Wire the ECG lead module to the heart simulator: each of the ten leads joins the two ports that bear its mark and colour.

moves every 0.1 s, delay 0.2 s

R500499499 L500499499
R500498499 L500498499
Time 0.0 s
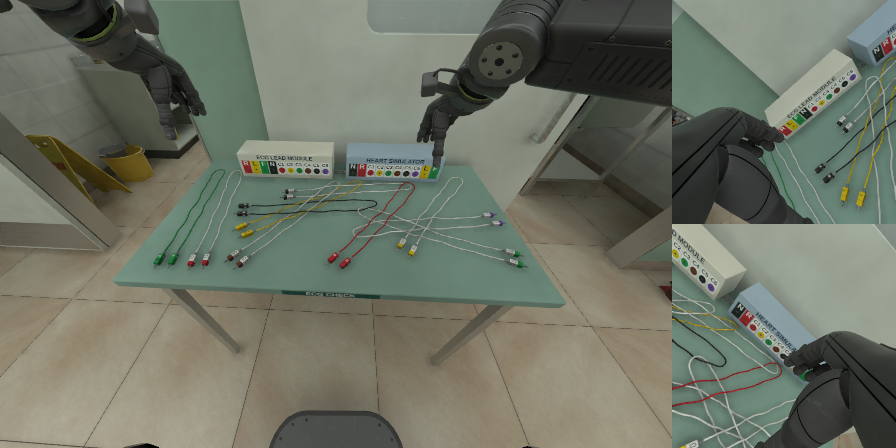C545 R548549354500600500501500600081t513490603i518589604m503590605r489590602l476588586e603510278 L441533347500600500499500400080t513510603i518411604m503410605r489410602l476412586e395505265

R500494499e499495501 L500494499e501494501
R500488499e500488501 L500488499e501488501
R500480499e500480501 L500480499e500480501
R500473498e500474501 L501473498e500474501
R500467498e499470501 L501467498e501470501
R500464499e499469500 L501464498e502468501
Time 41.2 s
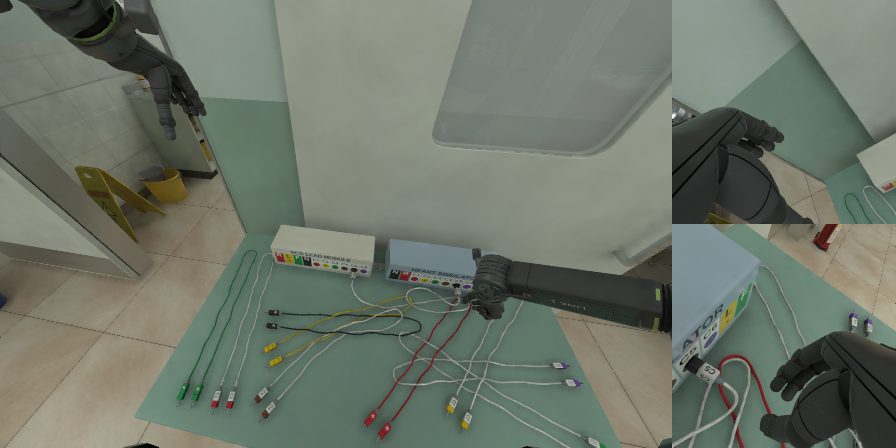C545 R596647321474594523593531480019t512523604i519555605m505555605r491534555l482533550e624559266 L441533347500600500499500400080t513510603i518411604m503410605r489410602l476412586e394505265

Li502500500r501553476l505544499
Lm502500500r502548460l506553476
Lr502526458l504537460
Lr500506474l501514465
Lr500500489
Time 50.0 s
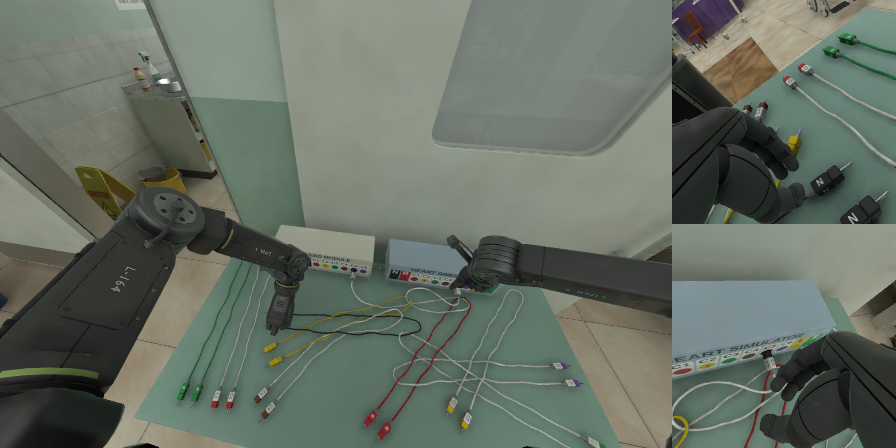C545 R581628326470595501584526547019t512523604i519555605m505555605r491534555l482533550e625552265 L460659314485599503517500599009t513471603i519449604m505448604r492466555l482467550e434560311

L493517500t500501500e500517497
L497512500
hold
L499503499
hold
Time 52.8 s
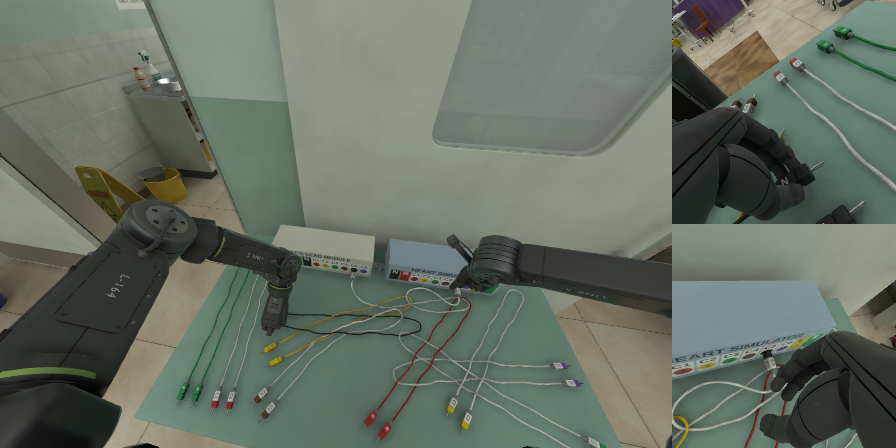C545 R581628325470595501584526547019t512523604i519555605m505555605r491534555l482533550e625552265 L456662315485599502513500599008t512471604i520451605m506451605r492466550l482467545e430563310

L508483508502519500500m499508496r500499499l500499499
L508491509502522500500
L507495511502524500500
L507498510502525500500
L507499511502525499500
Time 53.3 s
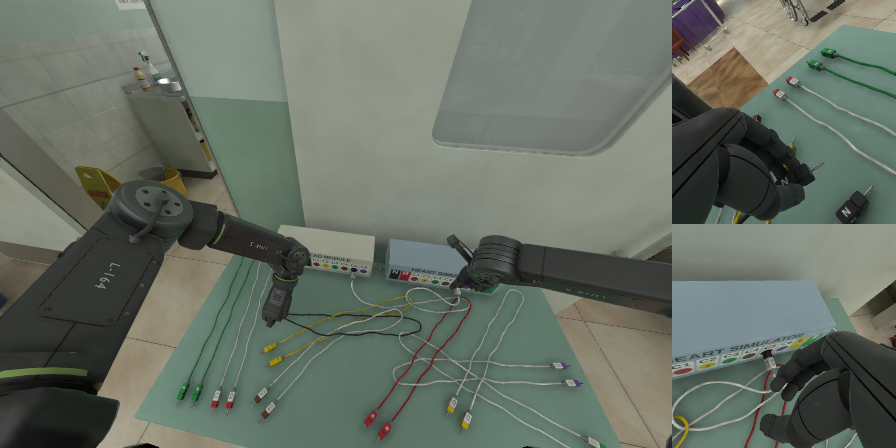C545 R581628326470595501584526547019t512523604i519555605m505555605r491534555l482533550e625552265 L459653318486599507531498595008t512471604i520451605m505451605r492465548l482465543e432556311

L506499511502525499500
L506499511502525499500
L506499511502525499500e516493502
L506499511502525499500
L506499512502525498500
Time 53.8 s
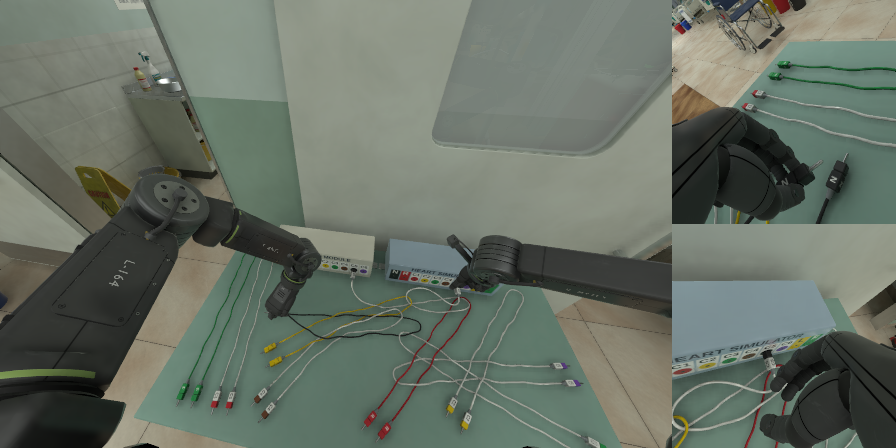C545 R581628325470595501584526547019t512523604i519555605m505555605r491534555l482533550e625552265 L462652322490599513560496580008t512472604i520451605m505451605r492465547l482465543e438554312

L506499512501525498500
L506499511501525498500
L506499511501526499500e502501500
L506499511502526498500e499502500
L506499512502525498500
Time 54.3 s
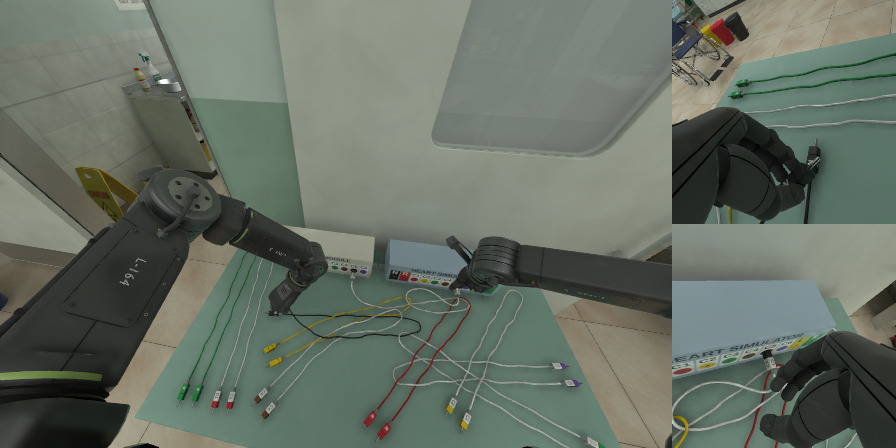C545 R580629325470595501584526547019t512523604i519555605m505555605r491534555l482533550e625552265 L465653327497599517583493555008t512472604i520451605m505451605r492465547l482465543e443553313

L505499512501525498500
L506498512501525498500
L506499512501525498500e494501499
L506499512501525498500e491502499
L505499512501525498500e490504499
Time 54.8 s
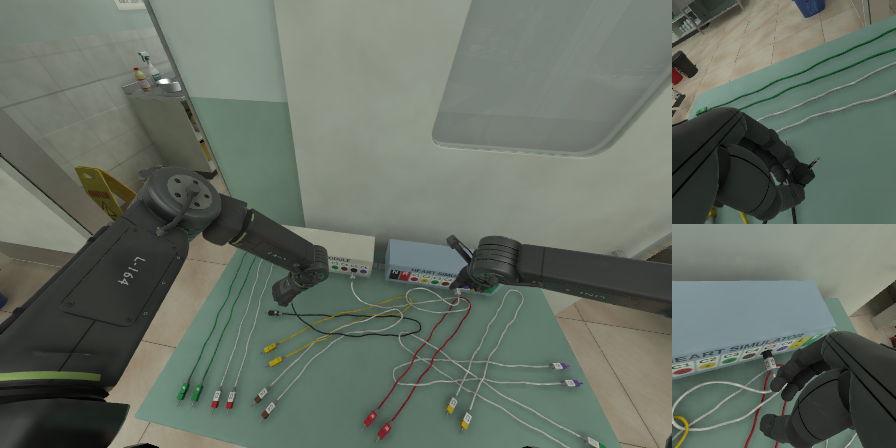C545 R580628325470595501584526547019t512523604i519555605m505555605r491534555l482533550e625552265 L468652333506598518597490521008t512472604i520451605m505451605r492465547l482465543e443551313

L505501513501524498500e491508499
L505505514501522498500e488511498
L505511516500517498500e490521498
L505516517500512498500e495524498
L503517515500508499500e499522498
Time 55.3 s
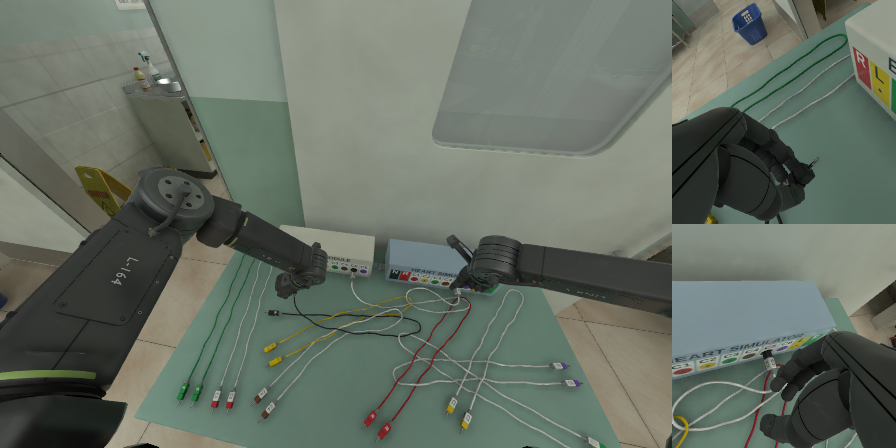C545 R580628326470595501584526547019t512523604i519555605m505555605r491534555l482533550e625552265 L471653337513598515599488492008t512472604i520451605m505451605r492465547l482465543e440553313

L502515512
L500511507
L500506504
hold
hold
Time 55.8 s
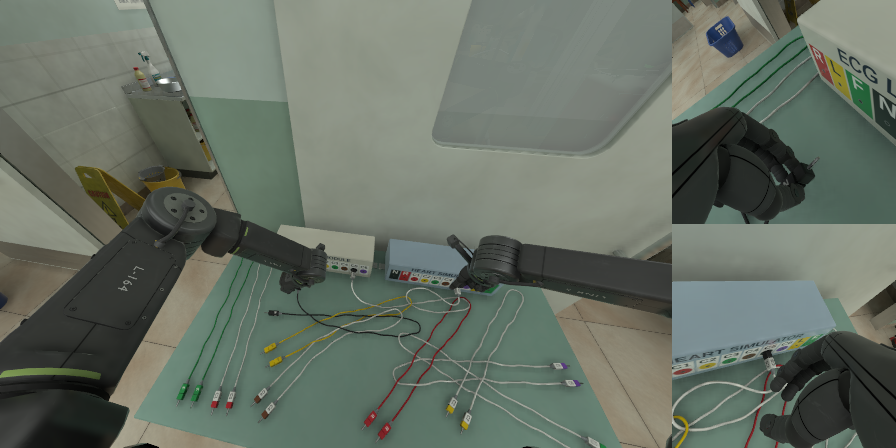C545 R581628325470595501584526547019t512523604i519555605m505555605r491534555l482533550e625552265 L472658343516598513597486480008t512472604i520451605m505451605r492465547l482465543e439560312

hold
hold
L499498495
L499497491501501500500
L500495485501504501500
L503494480501508503500
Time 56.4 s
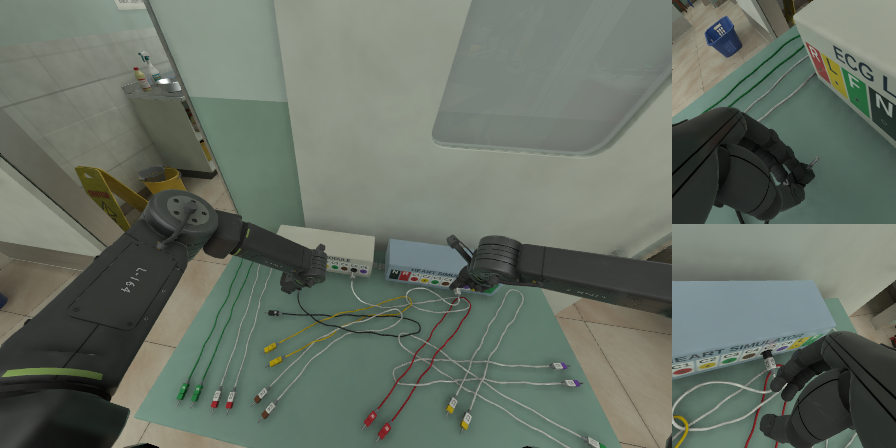C545 R580628325470595501584526547019t512523604i519555605m505555605r491534555l482533550e625552265 L473659343517598514597486480008t512472604i520451605m505451605r492465547l482465543e439561312

L507495477501514505500
L512496476502518507500
L515499477502521507500
L516502479502522507500
L513507483502519506500
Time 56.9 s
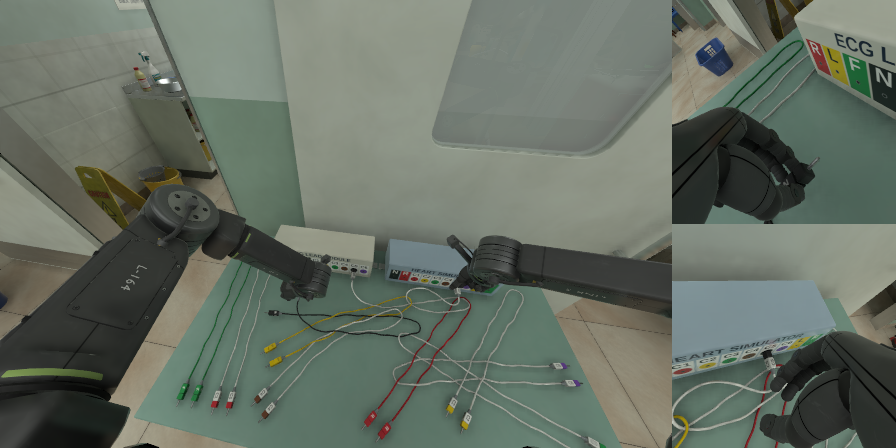C545 R581628325470595501584526547019t512523604i519555605m505555605r491534555l482533550e625552265 L476657335513598513593493463008t512472604i520451605m505451605r492465547l482465543e442559312

L510513487502515505500
L506518491501509503500
L503521494
L501520496500502501500t501483494r499499499
L500516498e501517497
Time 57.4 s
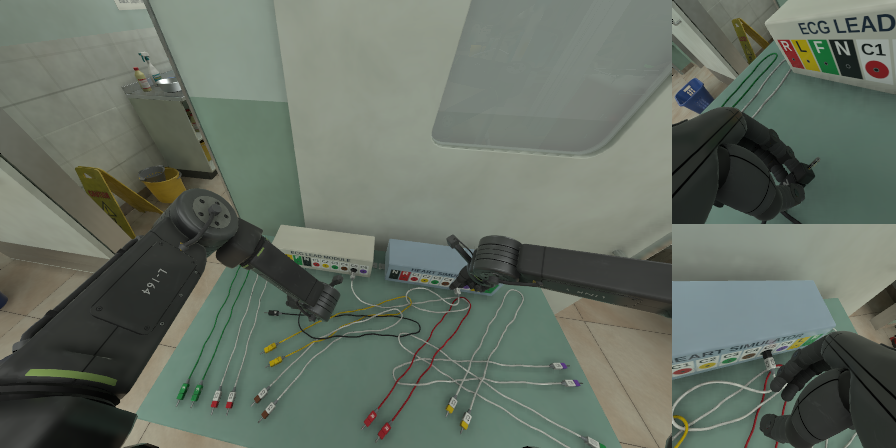C545 R580628326470595501584526547019t512523604i519555605m505555605r491534555l482533550e625552265 L479662330509599513584499446008t512472604i520451605m505451605r492465547l482465543e448562312

L499511499e496515497
L499507499e493513497
hold
hold
hold
